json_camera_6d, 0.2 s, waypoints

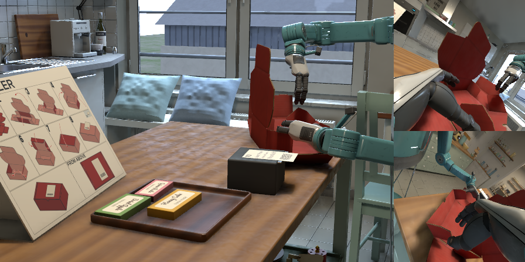R 319 -102 1800, -5 98 22, -1 21 -98, 37, tips 15 21 125, 22 73 125, 4 73 126. L 295 0 1576, 21 3 98, 95 22 -22, 96, tips 16 12 123, 22 -105 124, 4 -106 125. Base. Camera 1253, 0 -98 -21
{"right": {"position": [0.319, -0.102, 1.800], "rotation": [0.998, 0.055, -0.003, -0.014, 0.215, -0.977], "gripper": 0.037, "thumb": [0.015, 0.021, 0.125], "index": [0.022, 0.073, 0.125], "middle": [0.004, 0.073, 0.126]}, "left": {"position": [0.295, 0.000, 1.576], "rotation": [0.218, -0.976, -0.015, 0.952, 0.216, -0.216], "gripper": 0.096, "thumb": [0.016, 0.012, 0.123], "index": [0.022, -0.105, 0.124], "middle": [0.004, -0.106, 0.125]}, "base": [0.000, 0.000, 0.000]}

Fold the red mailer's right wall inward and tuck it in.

{"right": {"position": [0.317, -0.085, 1.802], "rotation": [0.999, 0.054, -0.003, -0.014, 0.215, -0.977], "gripper": 0.027, "thumb": [0.015, 0.027, 0.125], "index": [0.022, 0.069, 0.126], "middle": [0.004, 0.067, 0.126]}, "left": {"position": [0.295, 0.011, 1.577], "rotation": [0.159, -0.987, -0.013, 0.961, 0.158, -0.227], "gripper": 0.096, "thumb": [0.016, 0.012, 0.123], "index": [0.022, -0.105, 0.124], "middle": [-0.007, -0.103, 0.125]}, "base": [0.000, 0.000, 0.000]}
